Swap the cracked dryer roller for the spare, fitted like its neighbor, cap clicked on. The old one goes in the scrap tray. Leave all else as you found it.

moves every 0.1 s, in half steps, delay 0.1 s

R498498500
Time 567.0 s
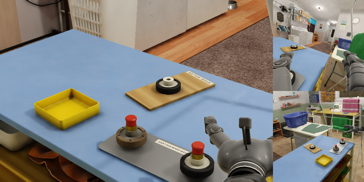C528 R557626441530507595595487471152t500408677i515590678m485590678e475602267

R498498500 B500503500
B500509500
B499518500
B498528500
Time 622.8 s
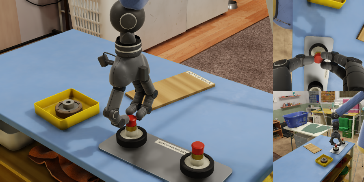C528 R494649485500600500562500579016t500477655i515515657m485517657e512504396

R496516498
R496508498
R496502498
R498496498
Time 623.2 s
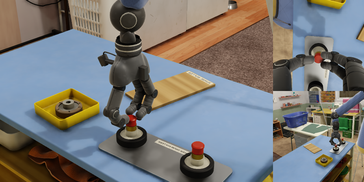C528 R494649485500600500561500579016t500478657i515515658m485517658e512504396

R498492498
R498492498
hold
R498494500
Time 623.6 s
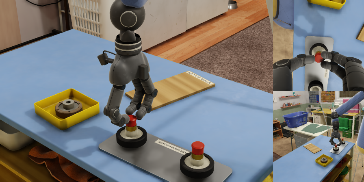C528 R494648485500600500561501579015t500479659i515516660m485517660e512504395

hold
Rt500502499m500498499
R498498500t500501500i500499500m500499500
R498500500t500499500i500501500m500501500
Rt500497500i500502500m500502500
Rt500496500i500504500m500504500
Rt500495500i500505500m500505500
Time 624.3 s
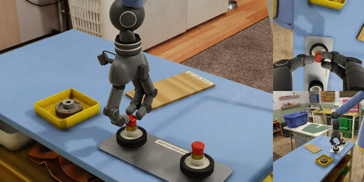C528 R494648485500600500562500579017t500478659i515517660m485518660e512504395

R498496500t500489502i500516500m500512500
R498482500t500485505i500522507m500519507
R496464499t500483514i500520514m500518514
R488444498502500498500t500485514i500512513e502472484
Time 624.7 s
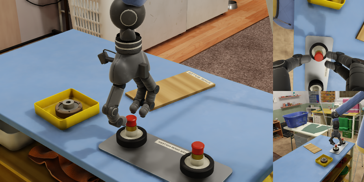C528 R494646484500600500562500579046t500465662i515534664m485533664e512503395

R478434497505500493500e503464478
R467434492510500483500i500504504m500505504e499472460
R453444486515500476500
R443446485520500472500t500499501
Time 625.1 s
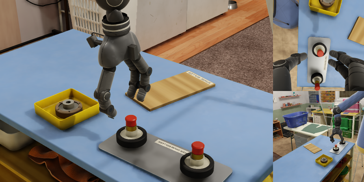C528 R489634483508600506561491579069t500453675i515544675m485544675e513497389

R442446484520500470500t500501500m500501501
R443448485520498472500
R449454487517498476500t500501499
R459464491513500479500e498504484
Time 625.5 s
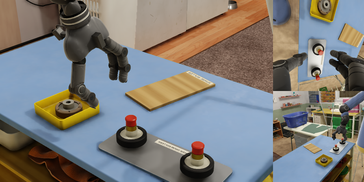C528 R479623480527594520557467576070t500453675i515546676m485546677e511497381

R470474494510500485500e497502492
R484486498505500493500
hold
hold
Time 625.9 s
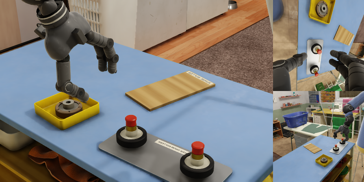C528 R474618479535590526553458573070t500453675i515546676m485546677e511497380

hold
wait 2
R494496501
hold
hold
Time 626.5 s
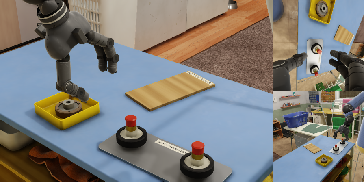C528 R474618479535590525554458573070t500453675i515546676m485546677e511497380

hold
hold
hold
hold
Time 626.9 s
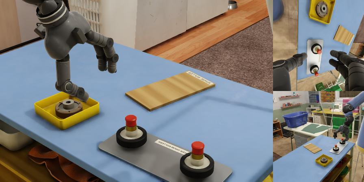C528 R474618479535590525554458573070t500453675i515546676m485546677e511497380

hold
hold
hold
hold
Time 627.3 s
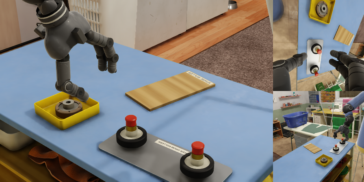C528 R474618479535590525554458573070t500453675i515546676m485546677e511497380

done
